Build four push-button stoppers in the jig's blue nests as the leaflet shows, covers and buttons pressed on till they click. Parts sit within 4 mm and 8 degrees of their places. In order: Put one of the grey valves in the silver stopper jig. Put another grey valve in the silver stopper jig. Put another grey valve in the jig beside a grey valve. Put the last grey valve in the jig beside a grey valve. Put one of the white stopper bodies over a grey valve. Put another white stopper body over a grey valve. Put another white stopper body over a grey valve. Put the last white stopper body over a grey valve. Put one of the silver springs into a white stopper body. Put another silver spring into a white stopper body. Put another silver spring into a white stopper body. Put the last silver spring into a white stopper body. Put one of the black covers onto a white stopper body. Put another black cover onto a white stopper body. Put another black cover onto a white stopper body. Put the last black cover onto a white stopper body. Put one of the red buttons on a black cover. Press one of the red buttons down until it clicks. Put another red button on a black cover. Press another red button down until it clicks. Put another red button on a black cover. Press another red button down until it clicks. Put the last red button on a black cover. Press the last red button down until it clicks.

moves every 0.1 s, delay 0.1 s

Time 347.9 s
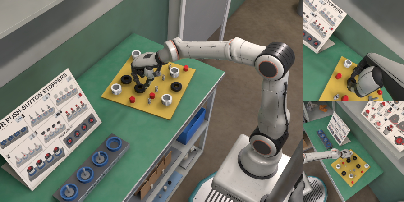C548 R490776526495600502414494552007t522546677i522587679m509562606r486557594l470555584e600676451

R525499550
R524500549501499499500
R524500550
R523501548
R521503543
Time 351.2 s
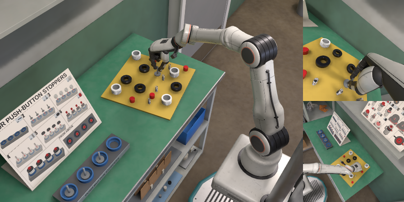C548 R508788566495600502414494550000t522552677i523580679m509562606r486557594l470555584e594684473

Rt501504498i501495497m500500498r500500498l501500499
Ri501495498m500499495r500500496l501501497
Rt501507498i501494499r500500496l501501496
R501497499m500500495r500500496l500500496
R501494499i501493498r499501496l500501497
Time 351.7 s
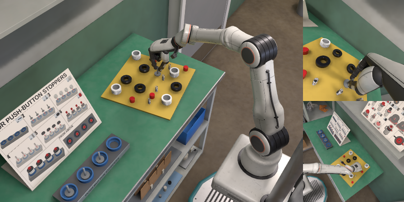C548 R508788566495600502414494550000t521553676i523578679m509561601r486557590l470556581e594684473

R501487499
R500479497t501506499m500500498
R496470488
R491466476
R485472464
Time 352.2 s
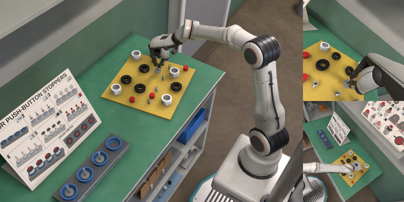C548 R507780564494600502414494550000t521552677i523577679m509562597r486558587l470557578e596682469

R482481455
R480489451
R480493450500501500500
R480497450
R480498449
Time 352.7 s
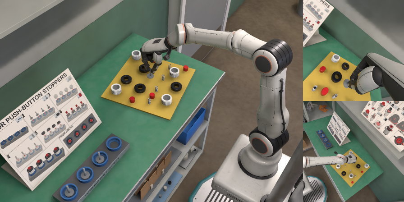C548 R498770541495600503414494551000t521552677i523577679m509562597r486558587l470557578e600677455

R480499450499500500500
R479499450499501500500
R480500450
R480499449499501500500
R480499450
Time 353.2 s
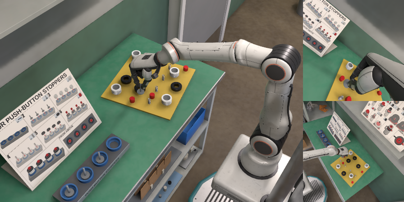C548 R487770513495600504415494552000t521552677i523577679m509562597r486558587l470557578e604675446

R480499450499501500500
R480500450
R480499450499501500500
R480499450
R480500450
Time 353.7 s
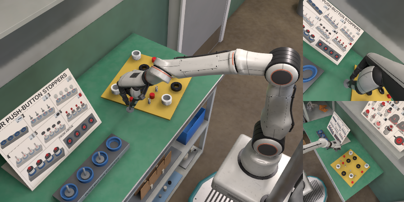C548 R476770485496600504416494554000t521552677i523577679m509562597r486558587l470557578e604675442

R480501450499500500500
R480502451499501500500
R481505453
R483508458
R489510471
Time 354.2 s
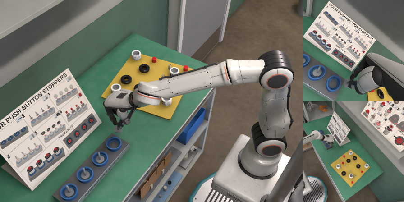C548 R465771458496600504417494556000t521552677i523577679m509562597r486558587l470557578e596676439

R495511484
R499508494
hold
R501499501
hold
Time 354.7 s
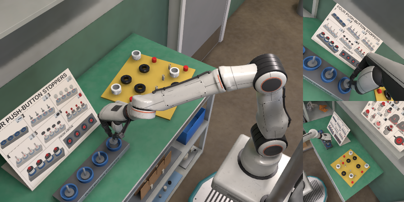C548 R462776449496600504417495555000t521552677i523577679m509562597r486558587l470557578e592677437

hold
Rt502507498i501495499
R502499501
R502499502
hold
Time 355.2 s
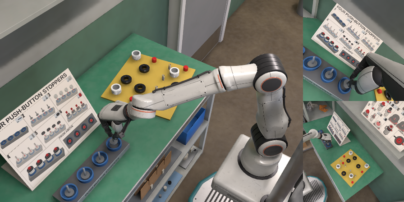C548 R462776449496600503417495555000t522553677i523578679m509562597r486558587l470557578e592677437

hold
hold
R500502501
R499505502500500501500
R499510502
R500513501
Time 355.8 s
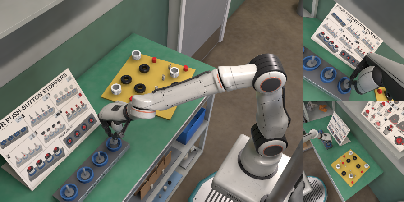C548 R461777450495600503417494555000t522553677i523578680m509562597r486558587l470557578e591677437

R501512501
R501508500
R502504500
hold
R501500501
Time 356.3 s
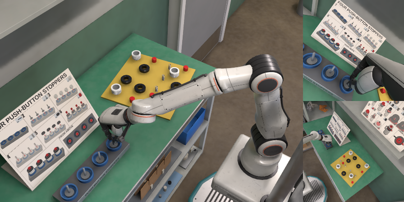C548 R461783450495600503417494555000t522553677i523578680m509562597r486558587l470557578e589678437

hold
Rt501504499i501495499
Rt500501500i500498500
Rt500499500i500501500
Rt500499500i500502500
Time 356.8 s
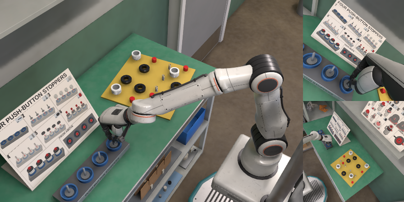C548 R461783450495600503417494555000t522553677i523578680m509562597r486558587l470557578e589678437

Rt500499499i499504500
Rt500499499i499508501
Rt500496499i498512500m500500501r500500501l500500501
Rt500493499i498517498m500500505r500500503l500500502
Rt500495500i499510498m500500506
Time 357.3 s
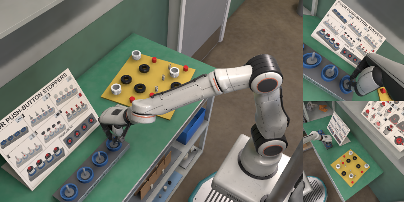C548 R461783450495600503417494555001t521549677i523581680m509562597r486558587l469557578e589678437

Rt500499500i500503499m500500503r500500503l500500502
R501497500t500502500i500497500m500500503r500500503l500500502
R501490500m500500503r500500503l500500502
R501482500
R502475501t500501500r500499502l501499501
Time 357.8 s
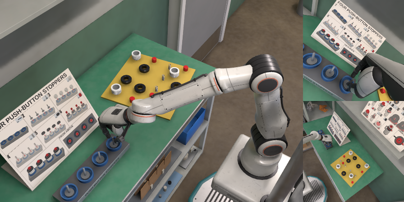C548 R461781450495600503417494555008t521545676i522588678m509562604r486558592l469557582e590678437

R502474500l501499501
R501483500l501499501
R501494500l501499501
hold
R501499501
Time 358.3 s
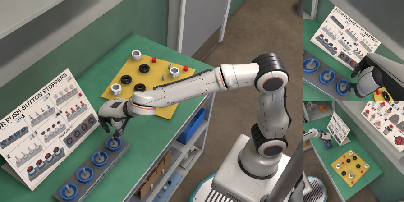C548 R461772450495600503417494555007t521546676i522587678m509562605r486557594l470556584e593677438

Rl500500501
Rt500494502i500509503m499500506
Rt499475504i499529504m498507532
Rt500455502i506543502m496539561
Rt500449497i507544497m498571561
Rt501463495i508531495m502576535
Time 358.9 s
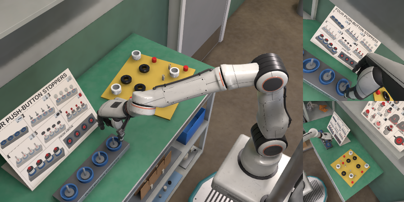C548 R461772450495600503417494555071t521511680i525624682m506584658r486557594l470556585e593677438

Ri507517496m503542509
Rm502520500
hold
hold
hold
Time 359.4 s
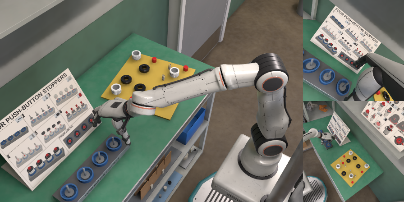C548 R461772450495600503417494555136t522484675i534648677m508648678r486557594l470556585e593677438

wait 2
R501491501t500509501i500492501m501496500
R501484505t500515501i500486501m501490500
R501485521t500515501i500486501m500488500
R500494538500498499500t500513500i500488500m500488500
R499497549500497499500t499513500i500488500m500488500
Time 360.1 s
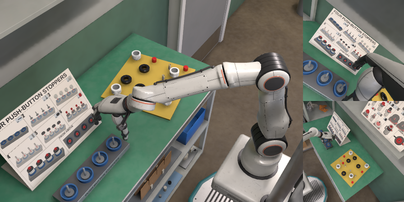C548 R461768454495600504417494555117t522498677i533635678m509639678r486557594l470556585e594677438

R499498551500496500500t499514500i500489500m500488500
R500498552500496500500t500513500i500488500m500488500
R500498552500496500500t500511500i500488500m500488500
R499499552500496500500t500509500i500489500m500488500
R499499552500495500500t500502500i500495500m500489500
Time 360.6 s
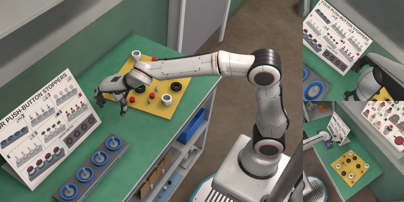C548 R459767481497600502413496548078t521518677i533615678m509620678r486557594l470556585e590678445

R500499552500495500500t500502500i500497500m500495500
R500499552500495500500t500498500i500499500m500499500
R500501551500496500500t501509499i500494499m500496499r500500498l501500498
R500505551500496501500t500501500i500499500m500498500r500501500l501500500
R499510551500496501500t500507499i500497499m500496499r500500499l500500499
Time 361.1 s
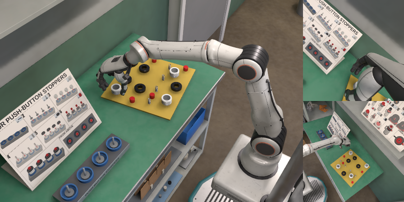C548 R458768509499600500408499540064t521523676i533608678m509610678r486557594l470556584e582682455

R499515547t500498500i500503500m500501500r500500501l500500501
R500523538501499500500
R501529528t500497501
R500527515
R501519505
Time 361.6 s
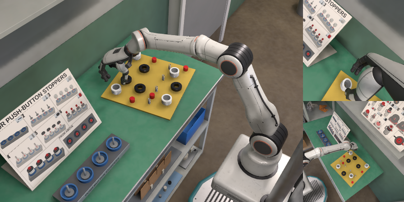C548 R457778532499600500406499535062t521525676i533609678m509608677r486557594l470556585e573690468

R501509500
hold
hold
hold
hold
R501499499
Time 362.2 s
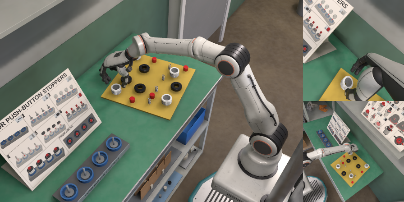C548 R457784533499600501407498536063t521524677i533609678m509608677r486557594l470556585e572692469

hold
R500499499
hold
R501499499
hold
R501500500
R501508500
R502517500
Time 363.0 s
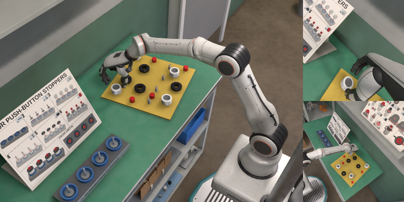C548 R456784533499600501407498536063t521524677i533609678m509608677r486557594l470556585e572692469

R502519499
R501515499
R500508500
R501502500
hold
